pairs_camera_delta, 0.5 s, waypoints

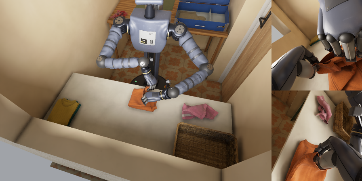R 102 -24 1210, -22 62 76, 82 53 -19, 0, tips 16 45 122, 21 58 127, 4 53 125, -12 50 122, -28 51 109. L 74 72 1146, -35 50 79, 93 25 26, 0, tips 13 -47 120, 19 -58 125, 4 -57 125, -12 -51 122, -27 -53 109. Base. Camera 1110, -6 -56 -82

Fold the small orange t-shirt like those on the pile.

R: position x=+36 y=+29 z=+27 rotation rx=+1.3 ry=-1.3 rz=+1.3 grip=+1 thumb thumb_x=+0 thumb_y=+8 thumb_z=-3 index index_x=-1 index_y=-12 index_z=-4 middle middle_x=+0 middle_y=-2 middle_z=-1 ring ring_x=+0 ring_y=+0 ring_z=+0 little little_x=+0 little_y=+1 little_z=+0 | L: position x=+35 y=+29 z=+26 rotation rx=-0.1 ry=-3.4 rz=+2.3 thumb thumb_x=+6 thumb_y=-22 thumb_z=-12 index index_x=+1 index_y=+19 index_z=-8 middle middle_x=+1 middle_y=+9 middle_z=-5 ring ring_x=+0 ring_y=-1 ring_z=+0 little little_x=-1 little_y=-1 little_z=+0 | base forward=+0 left=+0 turn_left=+0.0
